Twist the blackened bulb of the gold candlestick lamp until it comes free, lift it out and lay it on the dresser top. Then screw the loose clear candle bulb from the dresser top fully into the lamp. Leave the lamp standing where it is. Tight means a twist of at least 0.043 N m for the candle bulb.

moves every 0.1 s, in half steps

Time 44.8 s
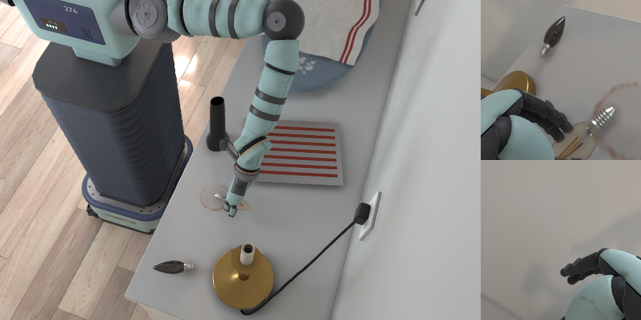C562 R354672399583503445445519419081t513490603i518589604m503590605e282665497 L509777369505599511533487593026t513481604i520442606m506442605e531676430

L496430501500496485500
L494424502500494477500
L494422502498492469500
L495422497497490466500
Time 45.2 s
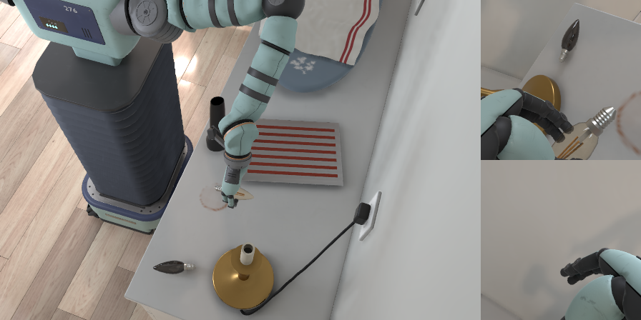C562 R354672400583502445445519419081t513490603i518589604m503590605e282665497 L509760369524597511525483595026t513481604i520443606m506442605e531670438

L495422491499488465500
L498424486499488465500
L499426482499490465500
L500428477498490463500
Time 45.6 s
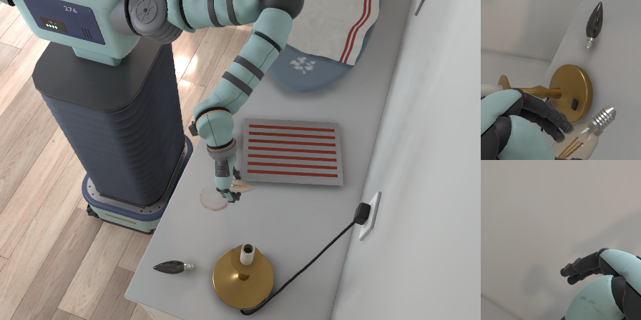C562 R354672400583502445445519419081t513490603i518589604m503590605e282665497 L509744365547587513512479597026t513481604i520443606m506442605e530669438

L499430473498488463500
L500430471499488465500t502485497
L500430469498490463500
L499432467500490463500
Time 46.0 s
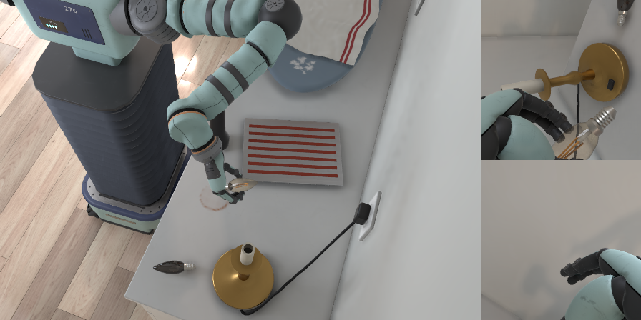C562 R354672400583503445445519419081t513490603i518589604m503590605e282665497 L509728358568572517498480598026t513481604i520443606m506442605e529673428

L501430466498490463500
L501432466498488463500
L503434466498488463500
L503438464498490463500e470512442
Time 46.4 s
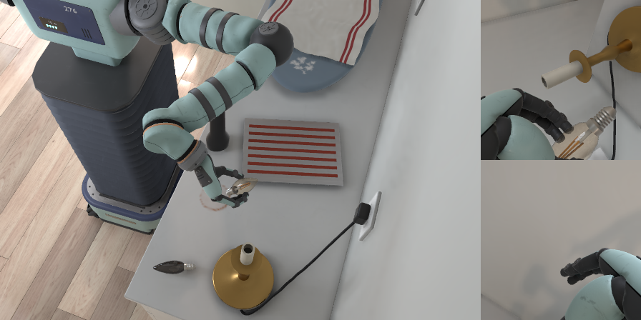C562 R354672400583503445445519419081t513490603i518589604m503590605e282665497 L510713350582552523484483597026t513481604i520443606m506442605e525678415

L502444460500490463500e466506443
L502450454498490463500
L505460449498490463500
L507474442498490463500e454508444
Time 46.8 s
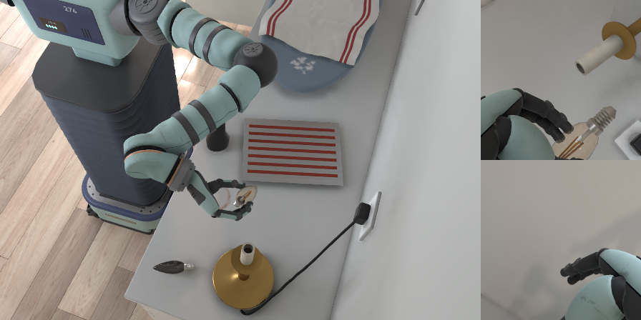C562 R354672400583502444445519419081t513490603i518589604m503590605e282666497 L511703339591529530472490595026t513481604i520443606m506442605e517679402

L507486436498490463500e448504446
L507494434498490463500
L507500436499492467500
L506512446499494473500
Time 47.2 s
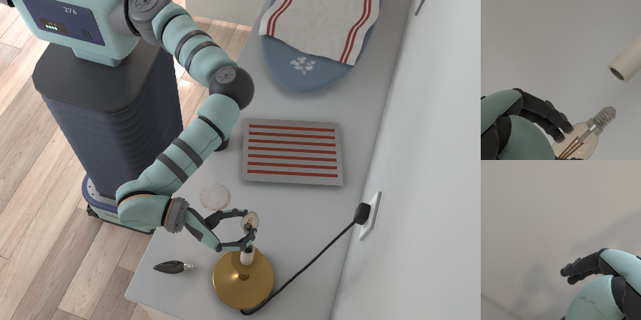C562 R354672399583502444445519419081t513490603i518589604m503590605e282666497 L512702324593506537463499593026t513481604i520443606m506442605e505683390

L506520461499498482500
L505522480499500490500
L505520495
L502512501
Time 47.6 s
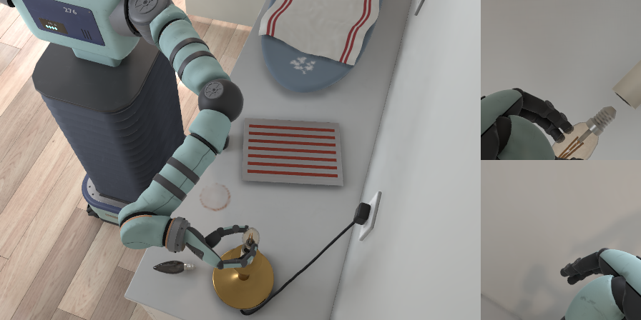C562 R354672400583502445445519419081t513490603i518589604m503590605e282666497 L513706320592499538462502592026t513481604i520443606m506442605e499688386

hold
hold
hold
hold
L501502502
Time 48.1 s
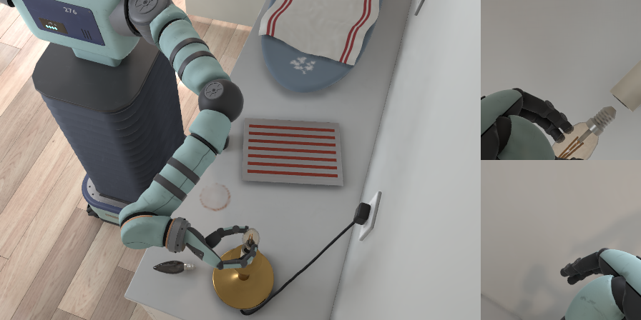C562 R354672400583502445445519419081t513490603i518589604m503590605e282666497 L513707320593500538462502592026t513481604i520443606m506442605e499688386

L501508502
L501508502
L501506502
L501506502
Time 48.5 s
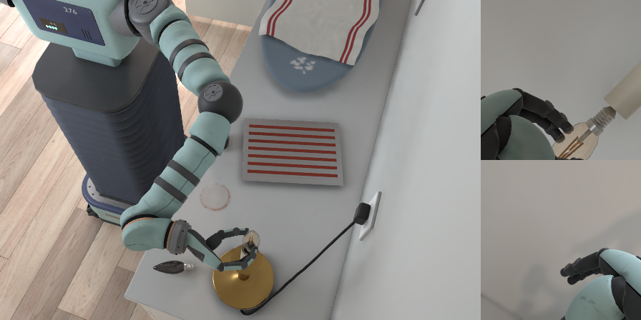C562 R354672400583502445445519419081t513490603i518589604m503590605e282666497 L513709319592499538462502592026t513481604i520443606m506442605e499689386

L499506504
Lt504485497m499507498
hold
hold
hold
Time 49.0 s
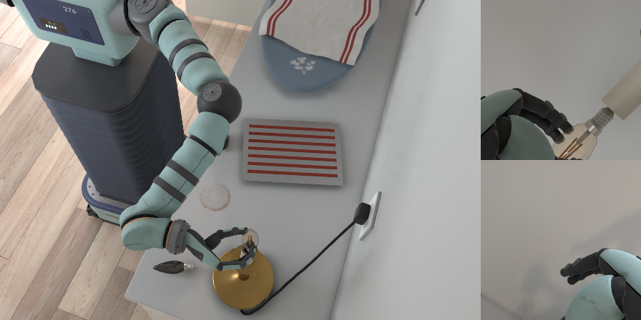C562 R354672400583502445445519419081t513490603i518589604m503590605e282666497 L513709320593499538462503592026t512481605i520443606m505443605e499690386

L502498501
L502494501
L502492501
L501492502
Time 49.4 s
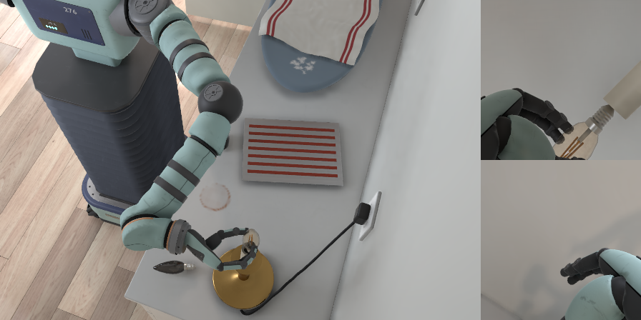C562 R354672399583502445445519419081t513490603i518589604m503590605e282666497 L513709319593500538462502592026t514482605i520443606m505443605e499689386

L501492502
Lt501484496
hold
L499496504
hold
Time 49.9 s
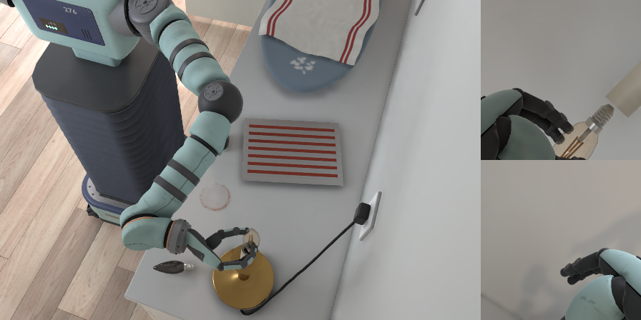C562 R354672400583502445445519419081t513490603i518589604m503590605e282666497 L513708319593500538462502593026t514481605i520443606m505443605e499689386

hold
L499496504505500505500
L495494505512500507500t500484496
L497498505
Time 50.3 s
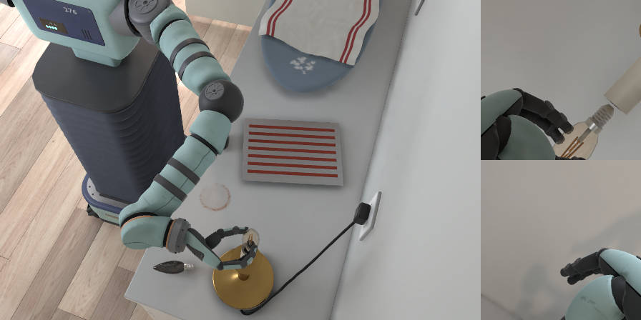C562 R354672400583502445445519419081t513490603i518589604m503590605e282666497 L513708320593500538462497593026t514481605i520443606m505443605e499688386

L499504502
L499506502
L501506502
hold
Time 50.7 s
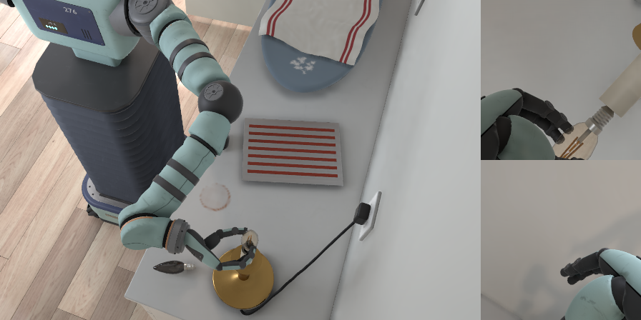C562 R354672400583502445445519419081t513490603i518589604m503590605e282666497 L513710320593500538462496592026t513481605i520443606m505443605e499689386

hold
L499496504
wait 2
L501506502
L501514502
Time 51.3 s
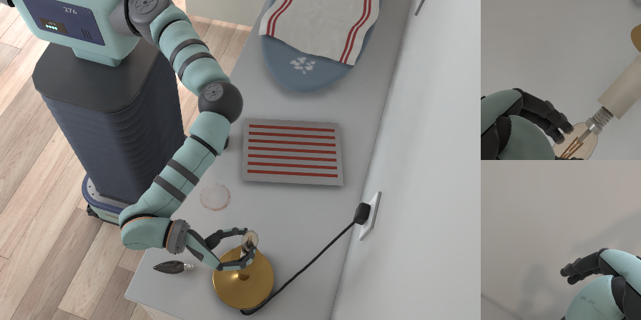C562 R354672400583502445445519419081t513490603i518589604m503590605e282666497 L513710320593500538462496592026t513481605i520443606m505443605e499690386

L499514502t500485496m500506498
L499510504
L501504504
hold
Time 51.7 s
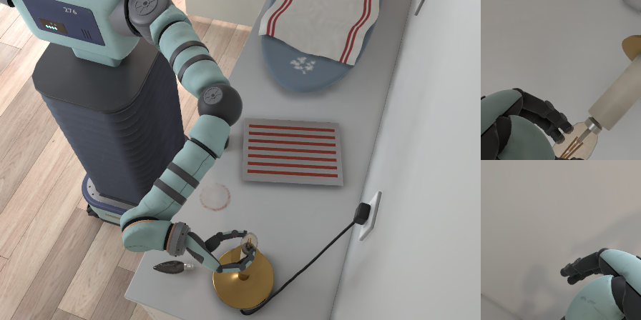C562 R354672400583502445445519419081t513490603i518589604m503590605e282666497 L513713320593500538462496592026t513481604i520443606m505443605e499691386

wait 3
Lt500492499i500504499m500503499
Lt500499500i500500501m500501500
Lt500501500i500499500m500499500
Lt500501500i500499500m500498500
Lt500502500i500498500m500498500
Lt500503500i500497500m500497500
Lt500508500i500490499m500491500
Lt500506500
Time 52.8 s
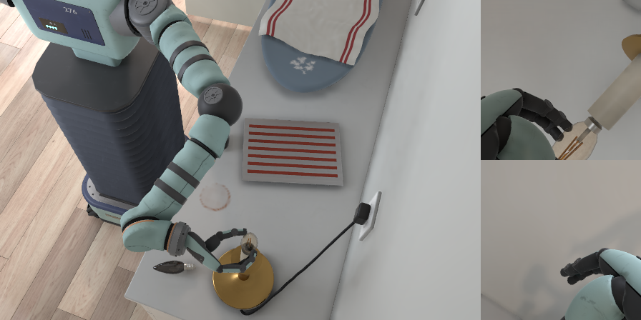C562 R354672400583502445445519419081t513490603i518589604m503590605e282666497 L513713320593500538462496592036t513486605i520437606m505438606e499691386

L499498502
Li500498500
hold
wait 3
L501496502499498502500
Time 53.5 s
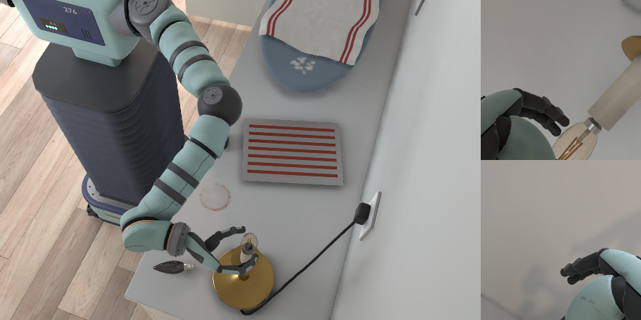C562 R354672400583502445445519419081t513490603i518589604m503590605e282666497 L513713320593500538462496592046t513490605i520431605m505432606e499691386

L501496502495496504500
L501496502489494505500e490498494
L501494502484490509500
L501492502478486512500
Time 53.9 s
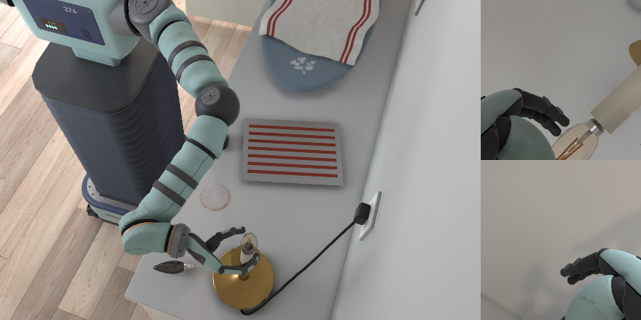C562 R354672400583502445445519419081t513490603i518589604m503590605e282666497 L513713319590508542457501590046t513490605i520431605m505432605e497691385

L502494501477482515500
L502494501475482515500
L503494503473482516500
L503492503473482516500
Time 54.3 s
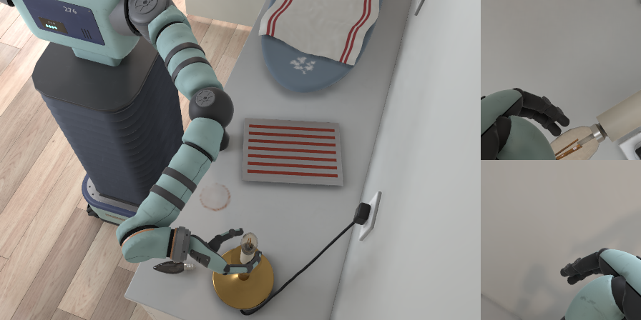C562 R354672400583502445445519419081t513490603i518589604m503590605e282666497 L513713320582527551444512582046t513490605i520431605m505432605e494691383

L503492503473482516500
L503492503473482516500
L503492503473482516500
L503492503473482516500
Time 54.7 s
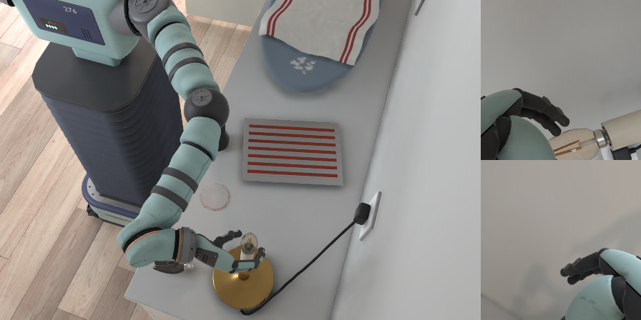C562 R354672400583502445445519419081t513490603i518589604m503590605e282666497 L514713320569547554431520570046t513490605i520431605m505432605e492690382

L503492503473482516500
L503492503473482516500
L504494505475482515500
L504494505475482515500
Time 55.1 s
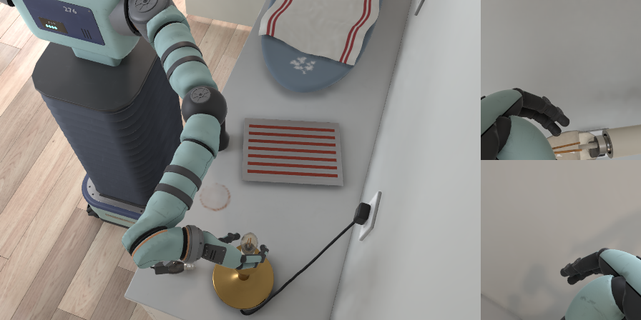C562 R354672400583502445445519419081t513490603i518589604m503590605e282666497 L514713320555566552420524555046t513490605i520431605m505432605e491688382

L504492505473480516500
L504492505473482516500
L504494505473482516500
L502494506473482516500
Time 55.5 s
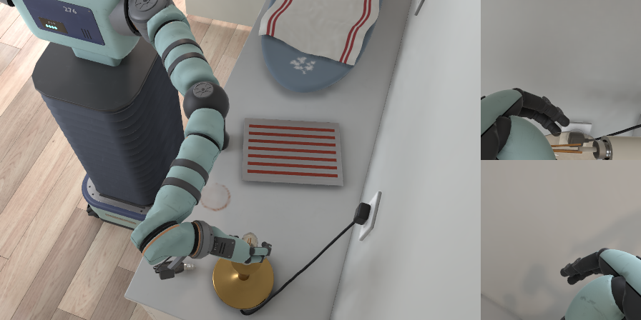C562 R354672400583502445445519419081t513490603i518589604m503590605e282666497 L514713320539582543410523537046t513490605i520431605m505432605e492686383

L504494505473482516500
L504494507475482515500
L504494507475482515500e515484510
Re502496499 L504494505473480516500e516476512
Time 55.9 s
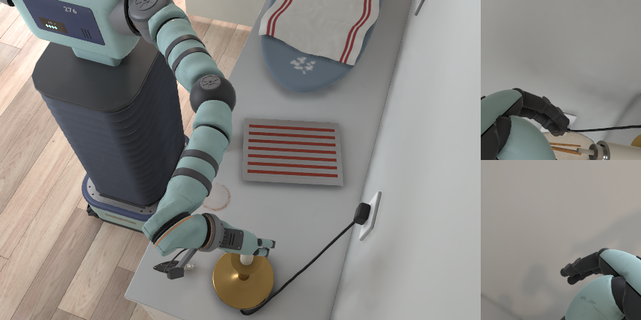C562 R354672400583502445445519419081t513490603i518589604m503590605e282665497 L514712320523593530404517520046t513490605i520431605m505432605e496682385

L502494506473482516500
L502494508473482516500
L504494507475482515500
L504496507477484515500
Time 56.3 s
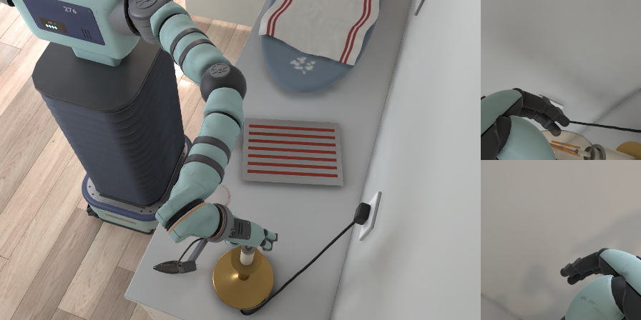C562 R354672400583502445445519419081t513490603i518589604m503590605e282665497 L515712320508599513400508503046t513490605i520431605m505432605e501679389

L502496506480486512500
L501496504486490508500
L501496504491494507500
L499496504495496504500
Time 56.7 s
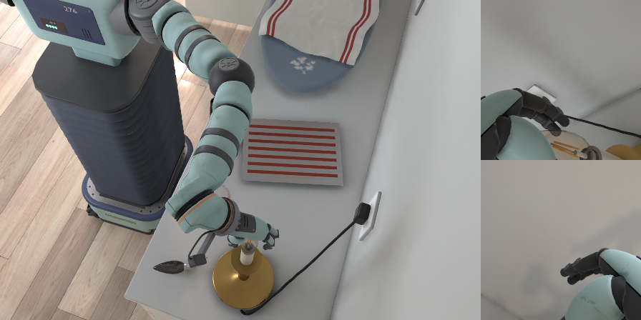C562 R354672400583502445445519419081t513490603i518589604m503590605e282665497 L515712320500600501400501495046t513490605i520431605m505432605e505678392

hold
hold
L499498504t499497500i500503500m500503500
L497498505t499495500i500505500m500505500
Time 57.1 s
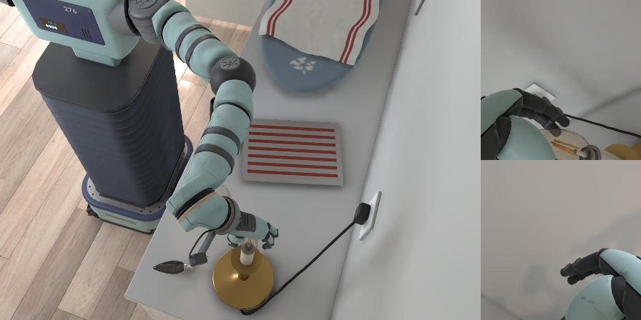C562 R354672400583502445445519419081t513490603i518589604m503590605e282665497 L515712320500600500400500494044t513489605i520432605m505433606e505678392

Lt500495500m500505500
Lt500495500i500505500m500505500
Lt500496500i500506500m500505500
Lt500496500i500506500m500505500
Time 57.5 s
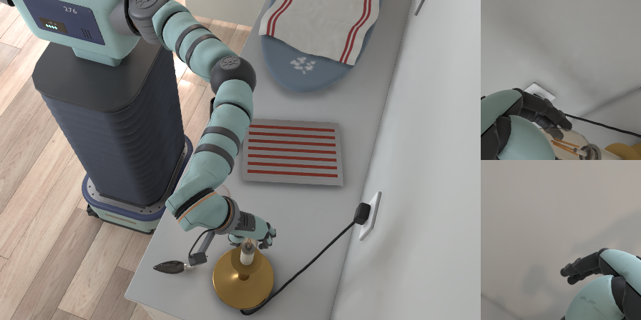C562 R354672400583502445445519419081t513490603i518589604m503590605e282665497 L515712320500600500400500494032t513484605i520439606m505440606e505678392

Lt500495500i500506500m500506500
Lt500495500i500506500m500506500
Lt500500499i500506500m500501500
Lt500495499i499502499m500503499
L499500502t501488497i499504498m500505497
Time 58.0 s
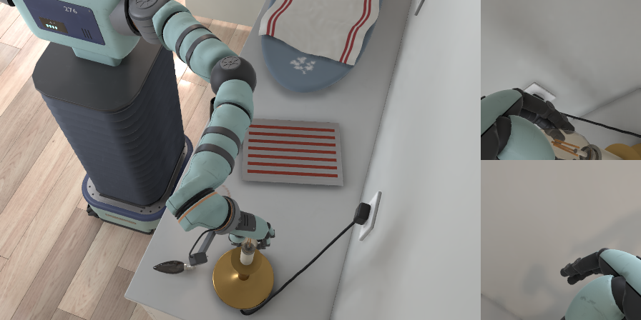C562 R354672400583503445445519419081t513490603i518589604m503590605e282665497 L515712320500600500400500494027t513482605i520444606m505443606e505678392

L497504503500504500500t501484496i498506498m500507497
L497502503500524500500t501487498i499505499m500506498
L499502502500550500500t500487497i499506498m500507498
L501502504499576502500t500486497i499508498m500508497
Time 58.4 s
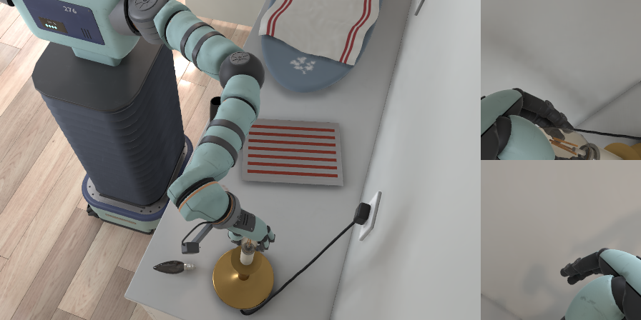C562 R354672400583502445445519419081t513490603i518589604m503590605e282665497 L514713320500600500402500521025t513480604i520443605m506442605e510679396

L501502504501596502500t500485496m499509497
L501502502500604500500
L501502502501606502500
L501502504501608502500
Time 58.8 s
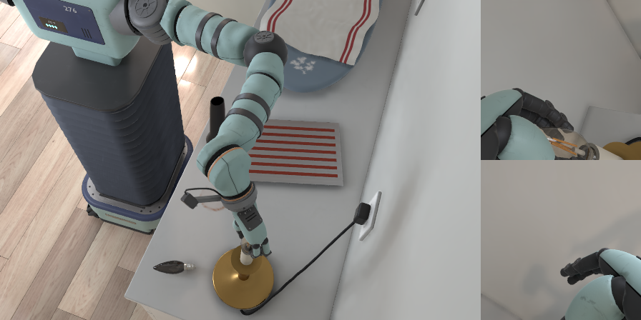C562 R354672400583502445445519419081t513490603i518589604m503590605e282665497 L514713320500600501445499584024t513480604i520443605m505442605e522679409

L501502504498608501500
L501500504498606501500
L503500503501604502500
L502500501501606502500
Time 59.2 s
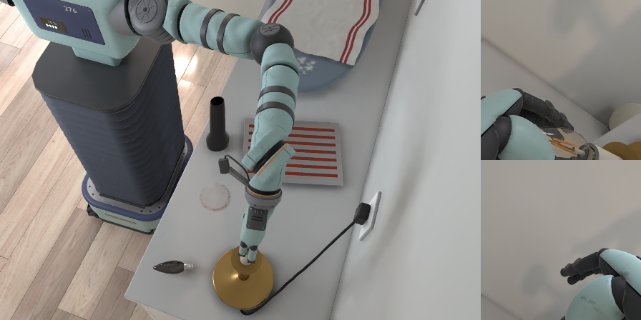C562 R354672400583502445445519419081t513490603i518589604m503590605e282665497 L514713321500600501523498597024t513480604i520443605m504442605e525679415

L502500501498602501500e480522456
L502500501498586501500
L501500502498564501500
L501500502498536501500
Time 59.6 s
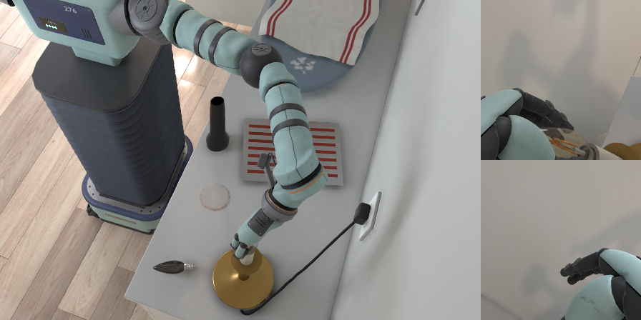C562 R354672400583502445445519419081t513490603i518589604m503590605e282665497 L514713321500600500572500570024t514480604i520443605m504443605e520684405

hold
hold
L502496501t499489497i499506498m501506498
L502494499t500496499i500502499m500502499
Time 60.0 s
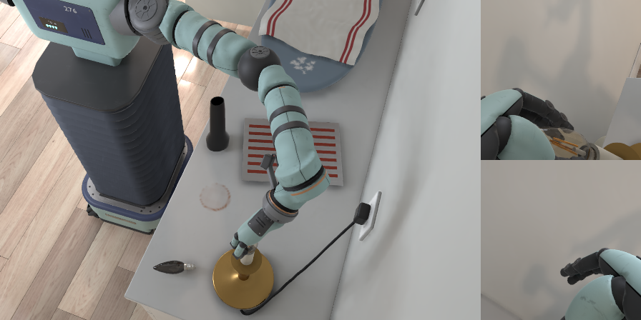C562 R354672400583502445445519419081t513490603i518589604m503590605e282665497 L514713321500600500574500568025t514480604i520443605m505443605e519684404

L500494500t500501500i500499500m500499500
L501494502500500500500t500501500
Lt499501500i500498500m500498500
L501494502500496500500t499502500i500498500m500497500
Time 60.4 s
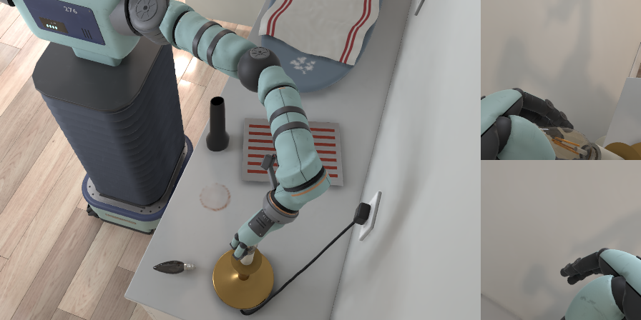C562 R354672400583502445445519419081t513490603i518589604m503590605e282665497 L514713320500600500573500568029t514483604i521441605m505441605e519684403

L499496502500476500500t499505500i500493500m500494500
L499496504500450500500t499506500i499492500m500494500
L499496504500424500500t499504500i499494500
L499496504500406500500t500501500i499498500
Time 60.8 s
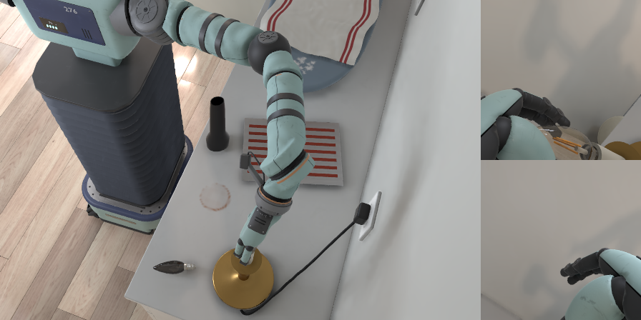C562 R354672400583503445445519419081t513490603i518589604m503590605e282665497 L515713320501600501536499593041t513488604i520434605m505435605e524681412

L497494505500398500500
L497496503500396500500
L498498501498396501500
L498498499498394499500
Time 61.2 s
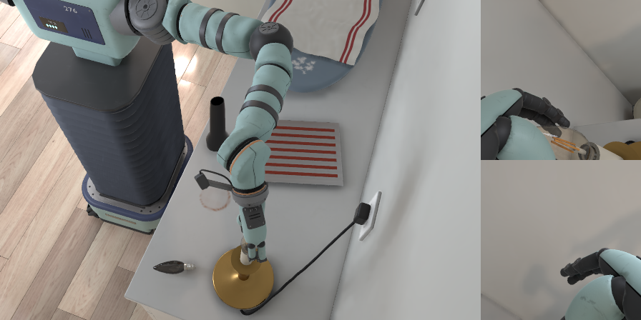C562 R354672400583502445445519419081t513490603i518589604m503590605e282665497 L514713321499600501458499591041t513487604i520434605m505434605e525678414

L500496500499394498500
L501494502502394499500e456504437
L501494504502394499500
L499494504501398498500
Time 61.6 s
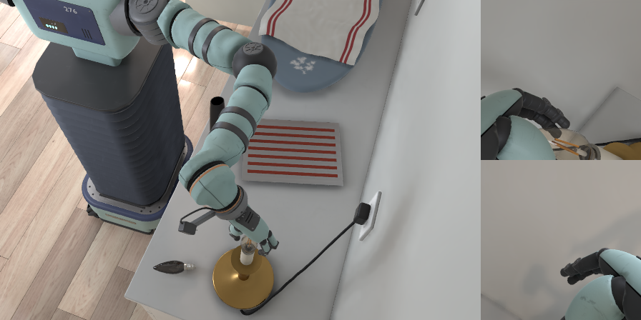C562 R354672400583503445445519419081t513490603i518589604m503590605e282665497 L515713320498600500406499533041t513487604i520434605m505434605e516679402

L499496502501414498500
L499496502501436498500
L499496504501466498500
L499496504
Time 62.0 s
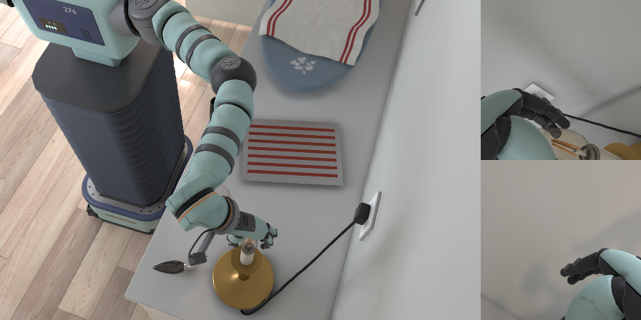C562 R354672399583502445445519419081t513490603i518589604m503590605e282665497 L514712320500600500400500494041t513487604i520434605m505434605e506678392

hold
L501498504500500500500
hold
hold
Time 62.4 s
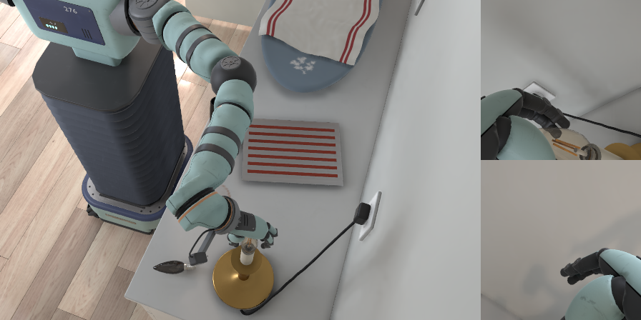C562 R354672400583502445445519419081t513490603i518589604m503590605e282665497 L515713321500600500400500494041t513487604i520434605m505434605e505678392

hold
L497498503
hold
hold
hold
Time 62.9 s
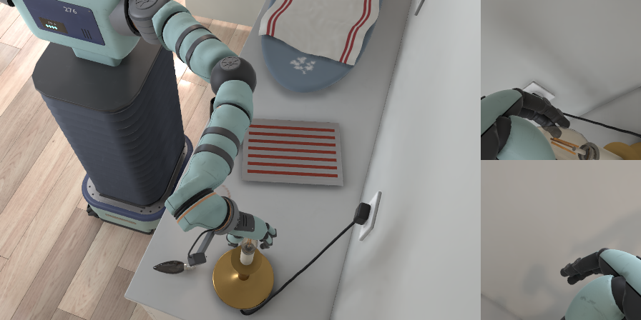C562 R354672400583502445445519419081t513490603i518589604m503590605e282665497 L514713321500600500400500494041t513487604i520434605m505434605e505678392

Lt499495500i500505500m501505500
L501496504
Lt500495500i500505500m500505500
Lt500496500i500505500m500505500
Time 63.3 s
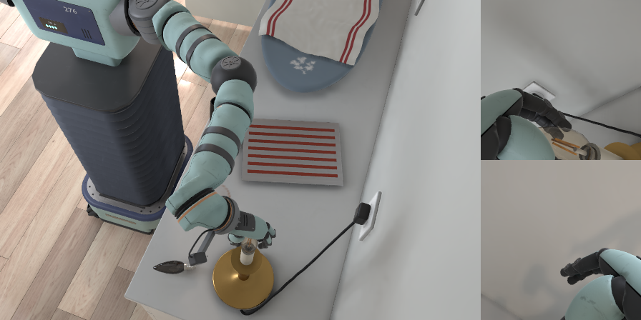C562 R354672400583502445445519419081t513490603i518589604m503590605e282665497 L514713321500600500400500494031t513483604i520439605m505440605e506678392

Lt500496500i500505500m500505500
Lt500496500i500505500m500505500
Lt500497499i500501499m500501499
Lt501491498i500504499m500503498
Lt501485496i499506498m500506497
Lt501484496i499507498m499507497
Lt501484496i499508498m499508498
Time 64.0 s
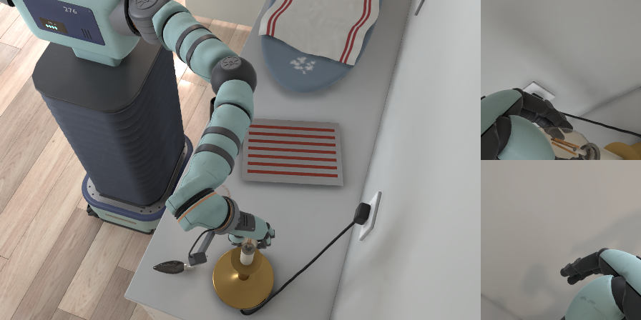C562 R354672400583502445445519419081t513490603i518589604m503590605e282665497 L514713321500600500400500494025t513480604i520442605m505442605e505678392

hold
hold
hold
L499496502500512500500
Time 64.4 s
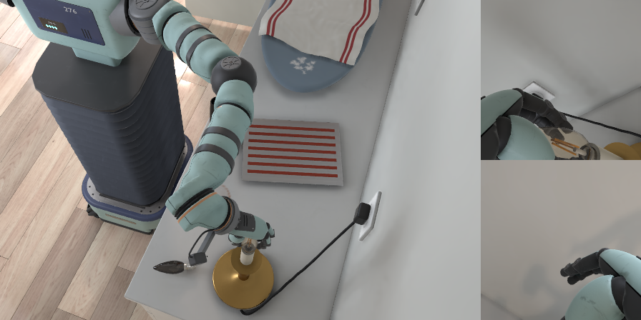C562 R354672400583502445445519419081t513490603i518589604m503590605e282665497 L514713320500600500400500495025t513480604i520443605m505442605e506678392

L499498502500536500500
L499500504500564500500
L501500504501586502500
L501500504501600502500
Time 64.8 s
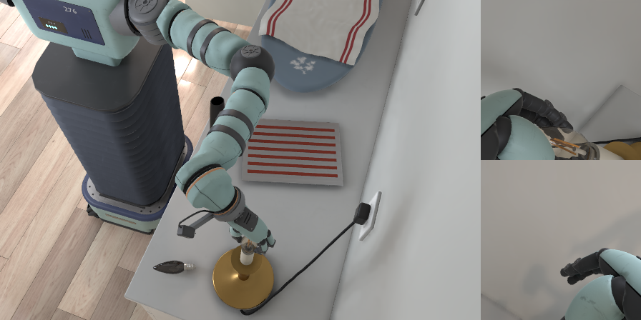C562 R354672400583502445445519419081t513490603i518589604m503590605e282665497 L514713321500600501412499547025t513480604i520443605m505442605e515679401

L501502504498604501500
L501502502499606502500
L499502502501606502500
L501504502501604502500
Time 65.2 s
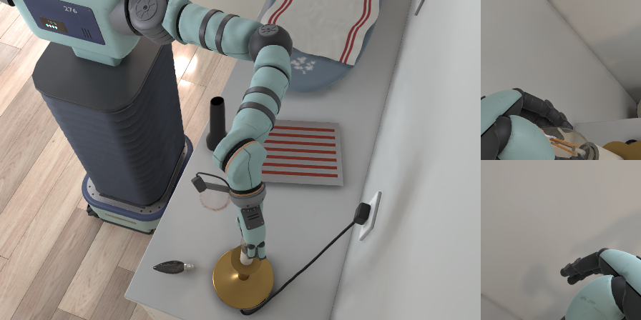C562 R354672400583502445445519419081t513490603i518589604m503590605e282665497 L514713321501600501473499596024t513479604i520442605m505442605e524678414

L501504502501604502500
L501504502499604502500
L502504501499604502500e487518468
L502502501501594502500
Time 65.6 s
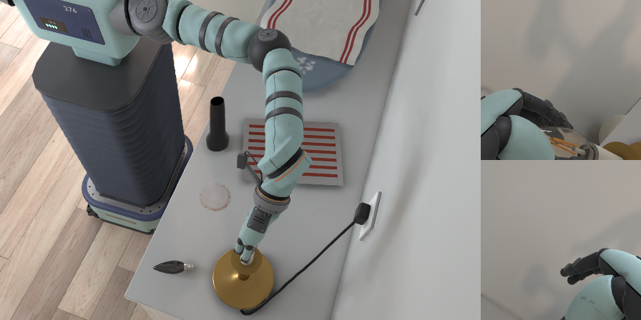C562 R354672400583502445445519419081t513490603i518589604m503590605e282665497 L514713321501600500549500587025t514479604i520442605m505442605e524681412

L501502502500576500500
L501502502500550500500
L501502502501522502500t499485496m501508497
hold
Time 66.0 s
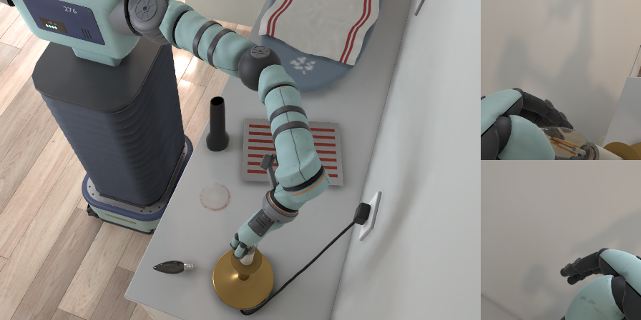C562 R354672400583502445445519419081t513490603i518589604m503590605e282665497 L514713321500600499573500568025t514480604i520443605m505442605e519684404

hold
hold
L501498502t500493499i499504500m500504499
L501496502t501500500i499500500m500501500
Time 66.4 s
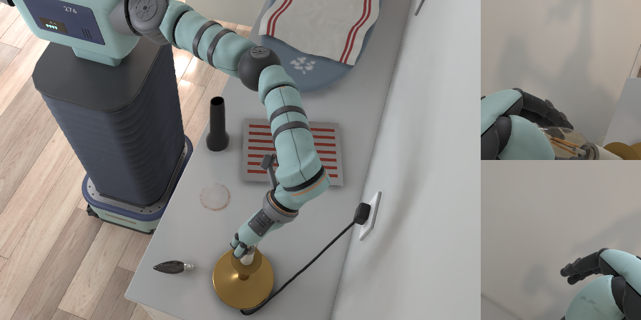C562 R354672400583502445445519419081t513490603i518589604m503590605e282665497 L514713321500600500573500568026t513480604i520442605m506442605e519684404

L501496502t500501500i500499500m500499500
L501496502t500501500i500498500m500498500
Lt500502500i500498500m500498500
L499496502500496500500t500502500i500498500m500497500
